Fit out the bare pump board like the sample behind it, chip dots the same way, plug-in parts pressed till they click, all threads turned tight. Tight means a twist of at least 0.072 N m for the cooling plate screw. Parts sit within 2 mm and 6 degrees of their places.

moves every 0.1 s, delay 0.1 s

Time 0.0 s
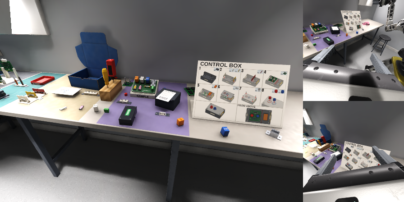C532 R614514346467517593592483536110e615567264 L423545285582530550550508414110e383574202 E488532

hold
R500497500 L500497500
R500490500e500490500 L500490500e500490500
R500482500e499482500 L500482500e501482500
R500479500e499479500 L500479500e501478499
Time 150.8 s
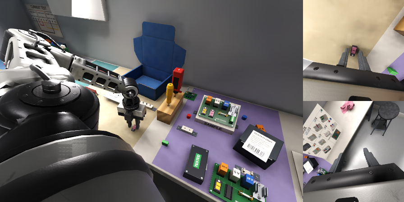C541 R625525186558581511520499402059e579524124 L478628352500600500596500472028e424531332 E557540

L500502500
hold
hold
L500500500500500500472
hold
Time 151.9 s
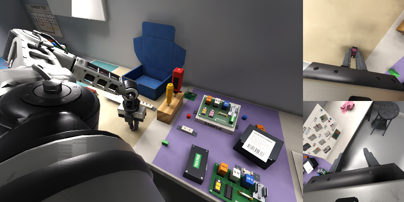C541 R625526186558581511520499402059e579524124 L478629352500600500596500472015e424530332 E557540

L501473500500501500500
L504462499500504500500
L514464496502512500500
L525474494504521500500
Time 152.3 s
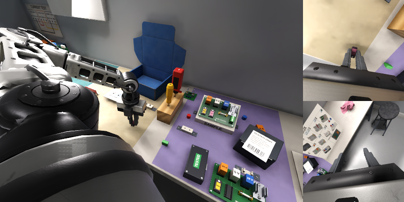C541 R625526186558581511520499402059e579524124 L480616352500600501595500468015e420528328 E557540

L535486492506530500500
L540495490507535499500
L542500487508538499500
L542500485509538499500
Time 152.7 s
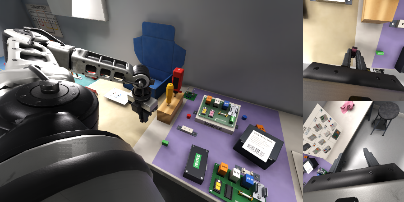C541 R625526186558581511520499402059e579524124 L497610347504599511565506424015e428531335 E557540

L541500484509538499500
L540500483509537500500
L538500481508537501500
L537500479507537501500e532506514
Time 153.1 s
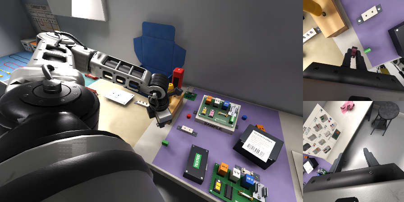C541 R625526186558581511520499402059e579524124 L515610339512597520513518403015e441535342 E557540

L536500477506537502500
L536499477506537502500
L534500475505537503500
L532500473504537504500
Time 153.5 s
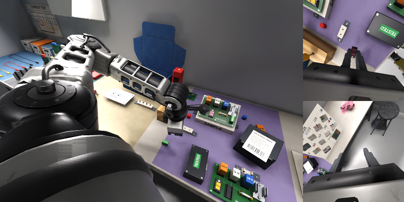C541 R625525186558581511520499402059e579524124 L529610331519596520465525410015e456538347 E557540

L531500471503537506500
L530500470502537507500e544500503
L528500468502537507500
L526500467501537508500
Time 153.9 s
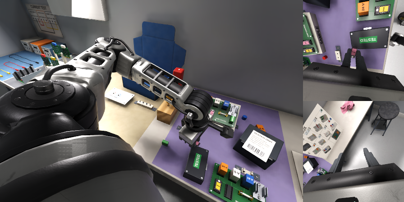C541 R625525186558581511520499402059e579524124 L544610316519597512417523450015e475538348 E557540

L524500465500538509500
L524500464500538509500
L522500463499538509500
L521500463499537509500
